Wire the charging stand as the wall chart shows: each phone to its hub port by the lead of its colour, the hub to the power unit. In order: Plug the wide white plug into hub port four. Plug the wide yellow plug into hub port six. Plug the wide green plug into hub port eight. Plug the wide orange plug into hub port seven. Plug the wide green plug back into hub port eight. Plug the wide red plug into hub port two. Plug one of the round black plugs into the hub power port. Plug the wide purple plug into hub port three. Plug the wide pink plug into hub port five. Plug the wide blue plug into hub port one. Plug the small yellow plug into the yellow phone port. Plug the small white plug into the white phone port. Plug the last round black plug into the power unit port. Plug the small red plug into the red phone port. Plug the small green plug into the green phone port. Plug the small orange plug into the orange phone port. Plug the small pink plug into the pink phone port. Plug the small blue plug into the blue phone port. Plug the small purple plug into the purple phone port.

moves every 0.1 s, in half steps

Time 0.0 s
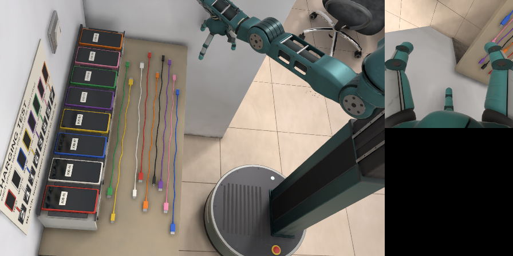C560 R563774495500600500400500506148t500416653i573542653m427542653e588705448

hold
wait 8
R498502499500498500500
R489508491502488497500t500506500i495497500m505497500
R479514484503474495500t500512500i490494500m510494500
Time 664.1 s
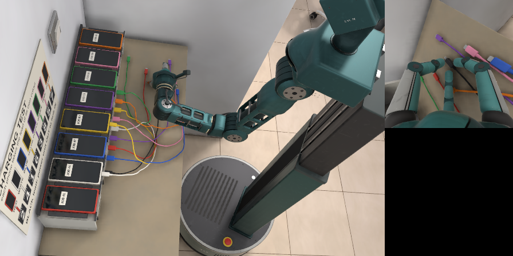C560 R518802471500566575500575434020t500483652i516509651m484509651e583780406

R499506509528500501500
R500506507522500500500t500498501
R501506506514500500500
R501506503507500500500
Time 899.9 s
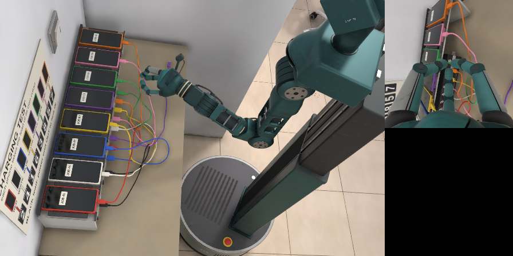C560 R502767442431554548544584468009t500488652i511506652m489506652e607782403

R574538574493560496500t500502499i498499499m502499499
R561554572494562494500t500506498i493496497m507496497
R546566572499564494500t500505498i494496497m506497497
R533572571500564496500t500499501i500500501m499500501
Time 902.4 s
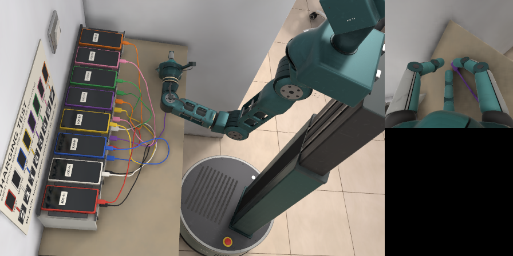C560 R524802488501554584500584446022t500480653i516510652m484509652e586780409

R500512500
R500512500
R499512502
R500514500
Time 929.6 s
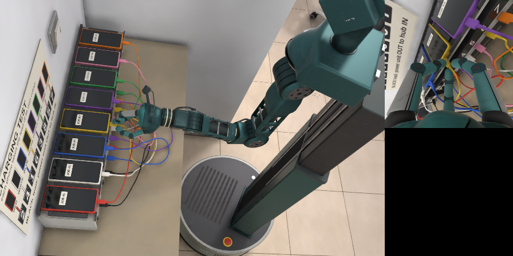C560 R482774397416554503554584499016t500483653i514508652m486508652e601782403

R504496500i503502500m497502500
R506490499i501500500
R506484499
R510478499m501500500
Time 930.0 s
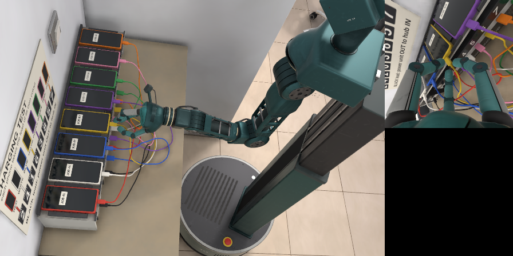C560 R483772397416554503554584499020t500482653i516509652m484509652e601782403

R513474499
R512480500
R506488502
R502496501
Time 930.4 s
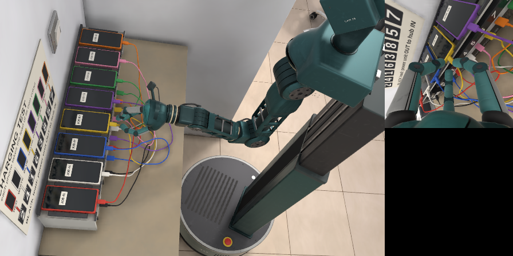C560 R485768397416554503554584499019t500482653i515509652m485509652e601782403

hold
hold
R512484510499502502500
R523470524498504503500
R521476552496514514500
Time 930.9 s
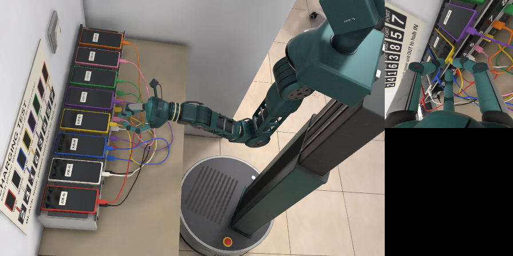C560 R487765399415553504552585497019t500482653i515509652m485509652e603782403

R514488578495522523500
R509492589497524527500
R507492593500522526500
R507494585505516522500
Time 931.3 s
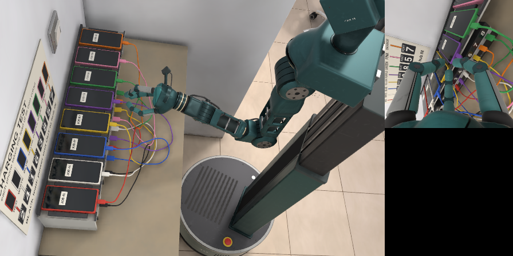C560 R489762418409537517535593488019t500482653i515509652m485509652e610782403

R507494578506512516500
R507494564505508510500
R503496543503504507500
R502498527502504504500
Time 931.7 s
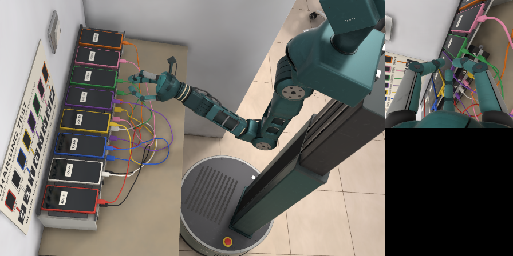C560 R491761431407528523526596489019t500482653i515509652m485509652e610782402

R500500519
R500498519502502501500
R500498522503502502500
R501498520
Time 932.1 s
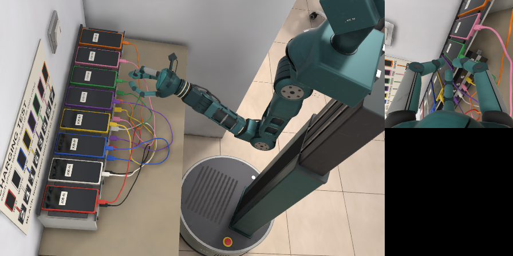C560 R491761435407526525525596490019t500482653i515509652m485509652e609782401

R501500520
R501500520502500501500
R499500535503500499500
R497502560504502498500
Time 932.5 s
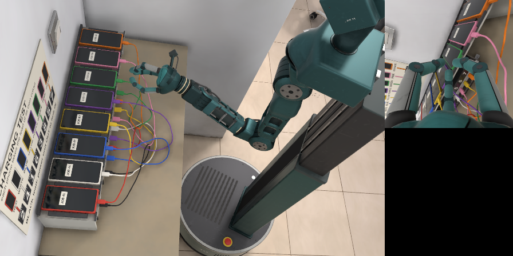C560 R491761441407525526523597492019t500482653i515509652m485509652e608782401

R494504579503502495500
R493508588502500489500
R493512593500498486500
R492514594497500482500
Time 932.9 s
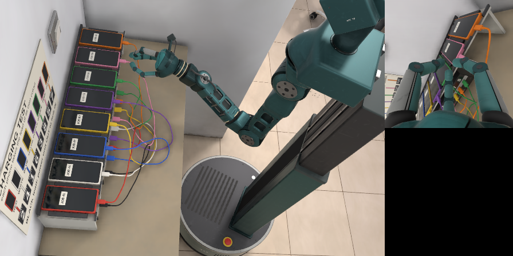C560 R489763459408530526530595494019t500482653i515509652m485509652e599782406

R493512593495500478500
R493510593491500473500
R494510584488502474500
R496508566490504479500
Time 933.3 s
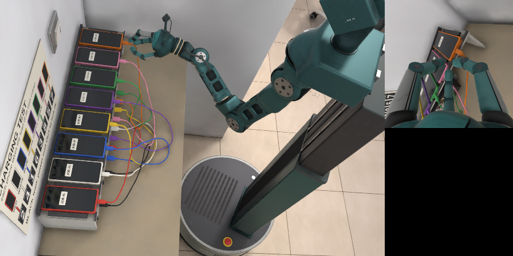C560 R488766478415547524546588489019t500482653i515509652m485509652e587780419

R498504544493504486500
R500500519
R502500504499502497500
R501500498
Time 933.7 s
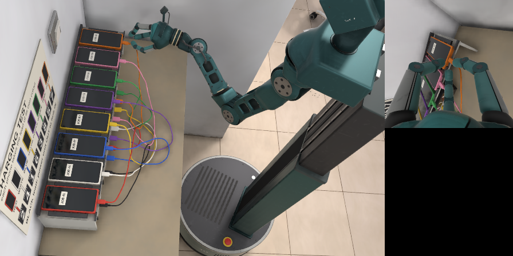C560 R488766484419554524551584485019t500482653i515509652m485509652e584778423

hold
hold
R500500500
R507490500t500495500i504503500m495503500
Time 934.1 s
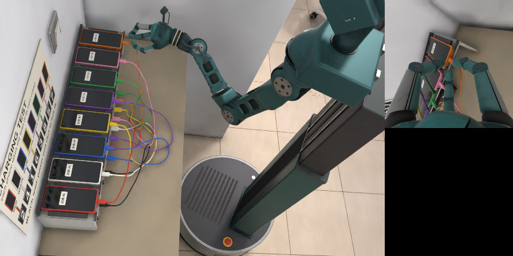C560 R488766484419554524552584485019t500482653i515509652m485509652e584778423

R520472499501500503500t500489500i509505500m490506500
R538454496503500509500t500485500i514508500m486508500
R555440488506498520500t500483500i516509500m484509500
R566432486509498530500t500485500i514508500m486508500
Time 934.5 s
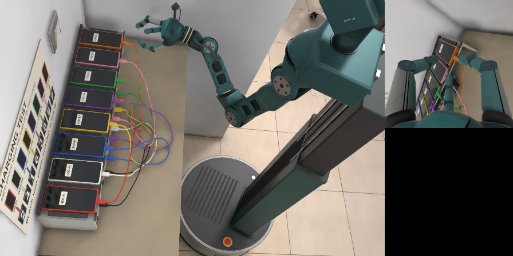C560 R497755482414544525543590488053t500464653i530517652m470517652e588779422

R570430483510500533500
R565436485508500531500
R552446486507500526500
R534464491505502518500
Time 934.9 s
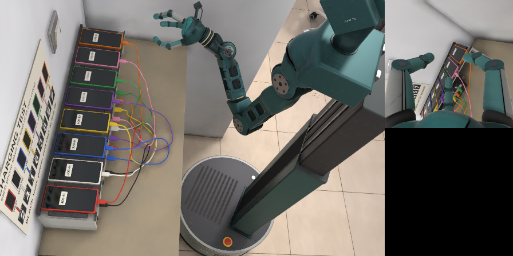C560 R510742479407524527523597493068t500457653i536521652m463521652e595781415

R517482496503502509500
hold
hold
hold
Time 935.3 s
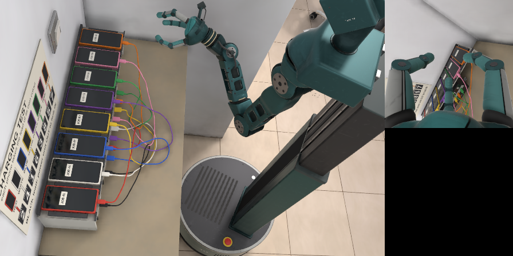C560 R511741479407521528521598494068t500457653i536521652m463521652e596781414

hold
hold
hold
hold
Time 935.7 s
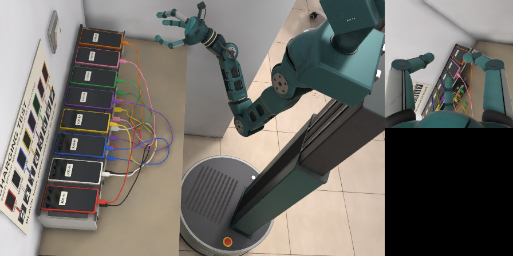C560 R511741479406521528521598494068t500457653i536521652m463521652e596781414

hold
hold
hold
hold
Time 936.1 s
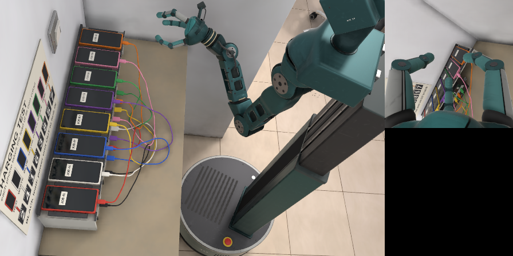C560 R511741479406522528521598494068t500457653i536521652m463521652e596781414

done
